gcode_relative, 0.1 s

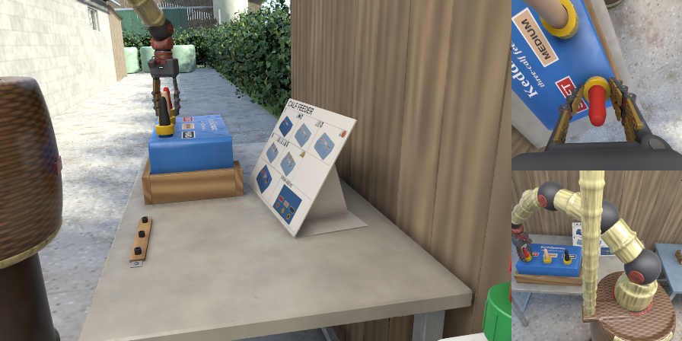R 480 602 976, -2 -1 -100, -87 50 1, 54. Camera 381 -933 1197, 25 92 -29, 96 -27 -4

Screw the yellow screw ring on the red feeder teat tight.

G91 G1 X0.5 Y0.2 Z-0.1 A0.1 B0.0 C-11.9 S43.7
